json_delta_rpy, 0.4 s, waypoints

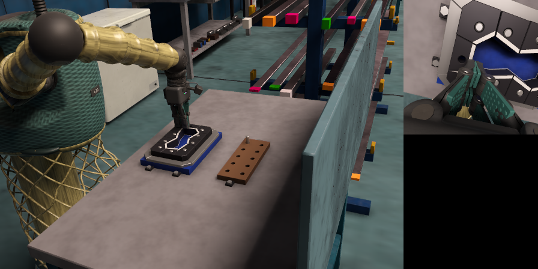R 557 -55 69, 1 0 -100, -15 -99 0, 0. Base. Camera 1035 -1237 687, -29 84 -47, 95 29 -8

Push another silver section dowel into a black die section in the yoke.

{"arm": {"position": {"x": 0.6, "y": -1.9, "z": -28.0}, "rotation": {"roll": -0.3, "pitch": -0.4, "yaw": -0.1}}}
